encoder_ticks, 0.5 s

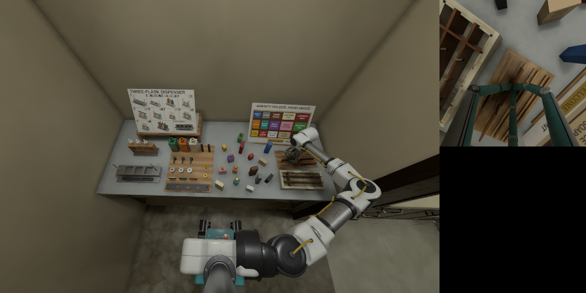R joints 87 62 -106 89 88 -71 22, 575 -471 45, 0 0 -100, 100 9 0, 0, tips 0 -9 198, 3 3 199, -4 3 199. Torso joints 410. Base. Camera 54 -9 1099, 50 2 -87, 3 -100 -1
3043,2757,836,3058,3055,1243,2298,0,0,-9,198,3,3,199,-4,3,199,410,0,0,2048

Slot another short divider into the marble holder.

3062,2771,844,3078,3058,1219,2296,48,0,20,185,-33,-19,176,31,-17,177,410,0,0,2048
